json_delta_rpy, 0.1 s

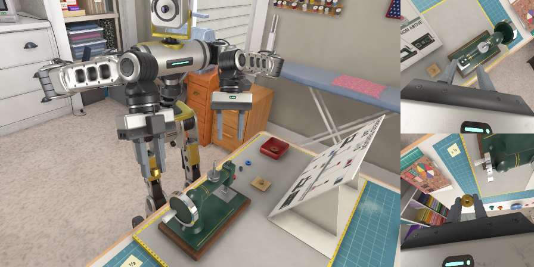R 585 -332 1158, 44 -9 -89, -12 98 -16, 27. L 523 -70 1122, 44 -26 -86, -51 -86 0, 46. Base. Camera 967 -491 1519, -68 49 -55, 55 83 6

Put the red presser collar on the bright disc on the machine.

{"right": {"grip": 0.16}, "left": {"position": {"x": -8.8, "y": 16.0, "z": -13.5}, "rotation": {"roll": 0.0, "pitch": 0.5, "yaw": 0.6}, "grip": 0.38}}
